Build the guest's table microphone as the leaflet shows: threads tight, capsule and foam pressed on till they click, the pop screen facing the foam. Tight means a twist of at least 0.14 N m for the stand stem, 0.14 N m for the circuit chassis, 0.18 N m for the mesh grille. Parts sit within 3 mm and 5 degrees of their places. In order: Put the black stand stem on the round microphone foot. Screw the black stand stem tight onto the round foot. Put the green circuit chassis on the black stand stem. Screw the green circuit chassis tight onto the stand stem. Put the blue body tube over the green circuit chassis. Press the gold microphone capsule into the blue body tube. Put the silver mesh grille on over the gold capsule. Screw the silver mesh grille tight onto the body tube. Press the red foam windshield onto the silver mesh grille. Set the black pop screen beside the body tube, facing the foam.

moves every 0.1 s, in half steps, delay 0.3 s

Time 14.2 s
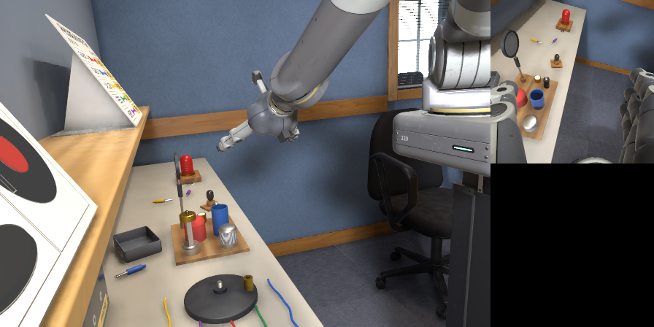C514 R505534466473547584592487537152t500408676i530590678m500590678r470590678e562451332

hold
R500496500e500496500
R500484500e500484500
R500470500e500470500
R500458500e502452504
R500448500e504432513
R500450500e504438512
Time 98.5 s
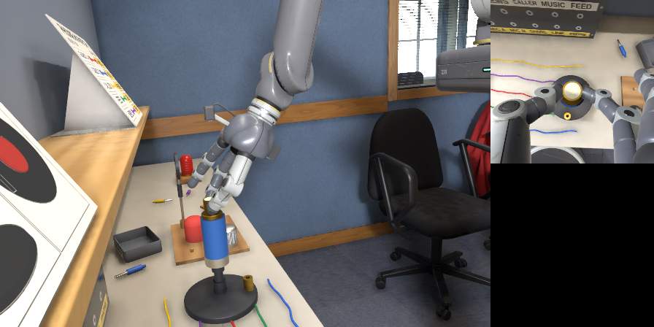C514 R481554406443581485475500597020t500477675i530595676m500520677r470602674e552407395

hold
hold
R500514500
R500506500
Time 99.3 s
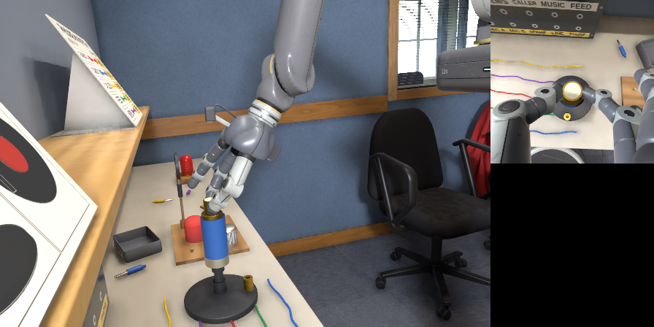C514 R481554406443581485475500597020t500477674i530595676m500521677r470602674e552407396

hold
Rt500517493m500473488r500503498
Rt500501500m500499500r500501500
Rt500499500m500501500
R502494499t500498500m500502500r500501499
R504492502t500497499m500502499
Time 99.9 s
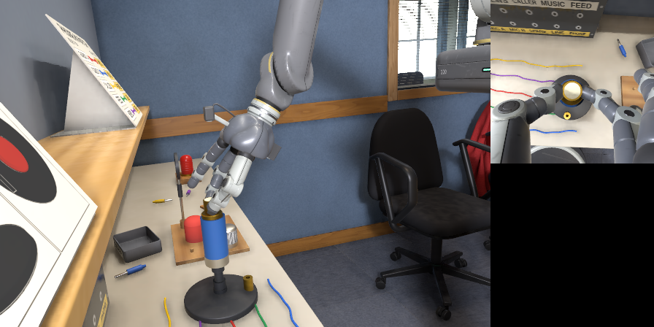C514 R481554406443581485475500597021t500477675i530595676m500521677r470601675e552406396

R508486503503498500500t500492500i500509496m500508500r500507496
R519478513510488499500t500483501i500519490m500518500r500515490
R529478525519474497500i500520488r500517488
R532500544533452495500i500516489m500510500r500514489
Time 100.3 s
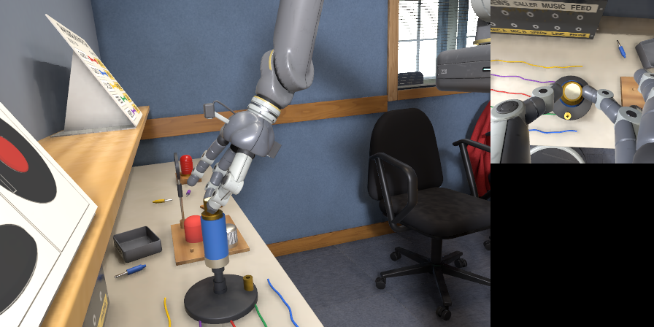C514 R481552406443581485475500597027t500473675i530595676m500524677r470602674e554404396

R534530561546432492500t500494500i500512491e483512514
R527550569548424488500t500497500i500509493r500506495e469528522
R520558578545424485500e462538527
R508562583540428482500i500502498e456548538
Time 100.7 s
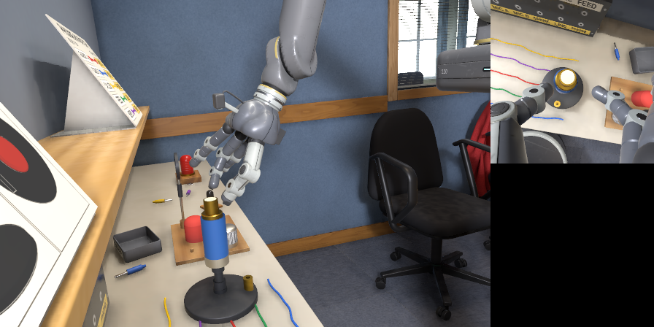C514 R488550413448585487449483584059t500459676i530617663m500541678r470620661e555402398

R495564583533434480500r500501499e451560529
R484564582527436479500e446582496
R481562582524436476500i500503498e447592487
R477556580522432476500e453590504
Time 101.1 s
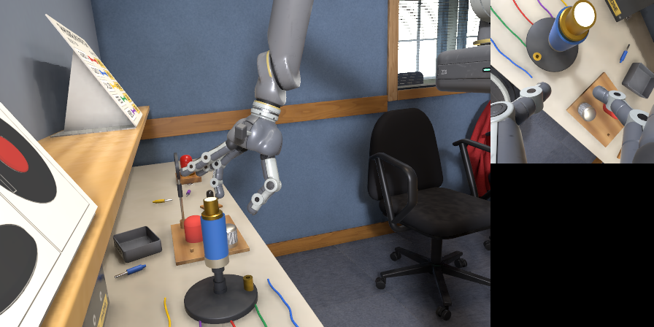C514 R491563431465593491411470535061t500457676i530624658m500541678r470624657e545413405

R471550583520426477500i500502498
R470544579516426479500
R469534566513430481500
R478522545508450488500
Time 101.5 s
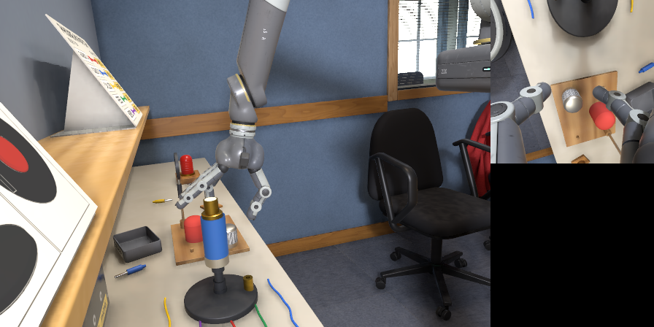C514 R486577449486599495403485480061t500457676i530624657m500541678r470625657e534433406

R490508522503478495500
hold
hold
hold
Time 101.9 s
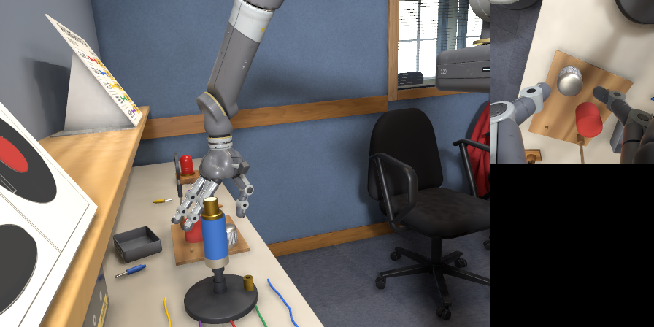C514 R481583462500600499420500439061t500457676i530625657m500541678r470625657e530444412

hold
R502518499
R502536499e494528500
R500542500
